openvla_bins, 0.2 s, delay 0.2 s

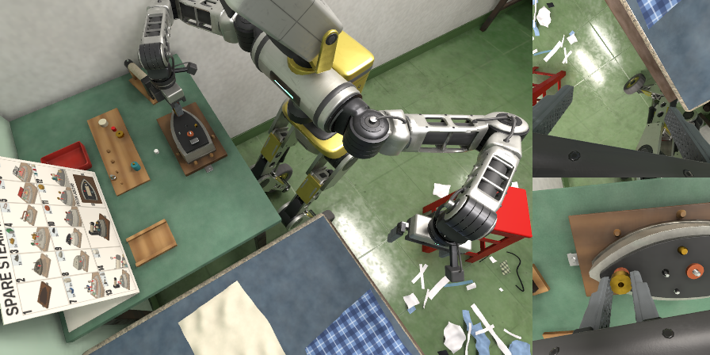R -282 -216 945, 1 43 90, 62 70 -34, 23. L 358 160 711, 1 43 90, -95 -27 14, 110. Base. Camera 863, -1 -43 -90

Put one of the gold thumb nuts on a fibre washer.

128 129 131 128 128 128 1 128 128 128 128 128 128 255 128 128 128
